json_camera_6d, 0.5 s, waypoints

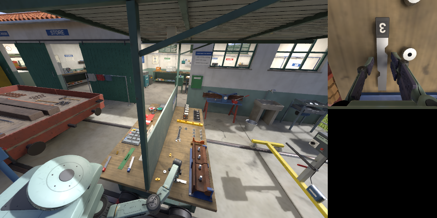R 126 725 1134, -1 89 45, 23 -44 87, 42. Base. Camera 1190, 2 -89 -45
{"arm": {"position": [0.126, 0.725, 1.134], "rotation": [-0.972, -0.117, 0.202, 0.234, -0.439, 0.867], "gripper": 0.042}, "base": [0.000, 0.000, 0.000]}

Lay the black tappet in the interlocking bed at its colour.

{"arm": {"position": [0.126, 0.731, 1.137], "rotation": [-0.971, -0.125, 0.202, 0.237, -0.440, 0.866], "gripper": 0.002}, "base": [0.000, 0.000, 0.000]}
